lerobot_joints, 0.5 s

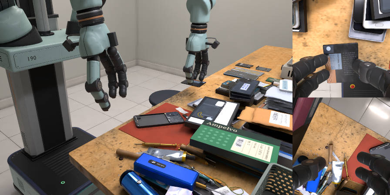R joints 0 39 1 100 -39 39 -102, 655 -212 151, 19 9 -98, -41 91 0, 54, tips 0 -39 176, 15 37 178, -15 37 178. L joints -3 49 -8 91 -34 48 95, 647 240 78, 1 0 -100, 5 -100 0, 41, tips 0 30 177, 15 -33 178, -15 -33 178. Torso joints 518. Camera 1079 -588 399, -58 70 -41, 77 64 1
{"right_j1.pos": 0.2, "right_j2.pos": 38.5, "right_j3.pos": 1.2, "right_j4.pos": 100.3, "right_j5.pos": -38.8, "right_j6.pos": 38.9, "right_j7.pos": -102.2, "right_grip.pos": 35, "right_thumb_x.pos": 0.0, "right_thumb_y.pos": -39.0, "right_thumb_z.pos": 176.2, "right_index_x.pos": 15.2, "right_index_y.pos": 37.5, "right_index_z.pos": 177.8, "right_middle_x.pos": -15.2, "right_middle_y.pos": 37.5, "right_middle_z.pos": 177.8, "left_j1.pos": -3.2, "left_j2.pos": 49.3, "left_j3.pos": -7.8, "left_j4.pos": 91.1, "left_j5.pos": -34.3, "left_j6.pos": 47.7, "left_j7.pos": 95.2, "left_grip.pos": 27, "left_thumb_x.pos": 0.0, "left_thumb_y.pos": 30.4, "left_thumb_z.pos": 176.6, "left_index_x.pos": 15.2, "left_index_y.pos": -33.3, "left_index_z.pos": 178.0, "left_middle_x.pos": -15.2, "left_middle_y.pos": -33.0, "left_middle_z.pos": 178.4, "t1.pos": 517.7}

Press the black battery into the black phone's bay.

{"right_j1.pos": 0.2, "right_j2.pos": 38.5, "right_j3.pos": 1.1, "right_j4.pos": 100.3, "right_j5.pos": -38.9, "right_j6.pos": 38.9, "right_j7.pos": -102.2, "right_grip.pos": 36, "right_thumb_x.pos": 0.0, "right_thumb_y.pos": -39.5, "right_thumb_z.pos": 176.0, "right_index_x.pos": 15.2, "right_index_y.pos": 37.1, "right_index_z.pos": 178.2, "right_middle_x.pos": -15.2, "right_middle_y.pos": 37.1, "right_middle_z.pos": 178.2, "left_j1.pos": -15.2, "left_j2.pos": 54.4, "left_j3.pos": -11.1, "left_j4.pos": 87.6, "left_j5.pos": -29.1, "left_j6.pos": 49.9, "left_j7.pos": 120.5, "left_grip.pos": 17, "left_thumb_x.pos": 0.0, "left_thumb_y.pos": 20.2, "left_thumb_z.pos": 173.8, "left_index_x.pos": 15.2, "left_index_y.pos": -27.0, "left_index_z.pos": 176.6, "left_middle_x.pos": -15.2, "left_middle_y.pos": -24.5, "left_middle_z.pos": 176.6, "t1.pos": 517.4}
